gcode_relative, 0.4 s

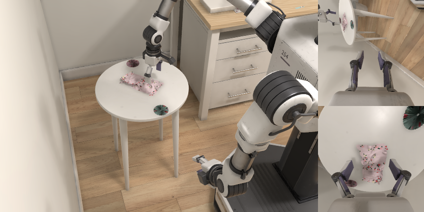R 479 -470 691, 0 0 -100, 70 72 0, 93. L 484 91 736, 7 -78 -62, -14 61 -78, 40. Camera 813 688 1662, -21 -69 -70, -96 29 0

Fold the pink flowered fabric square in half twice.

T1 G91 G1 X6.7 Y26.7 Z-12.7 A0.1 B0.0 C0.1 S52.8
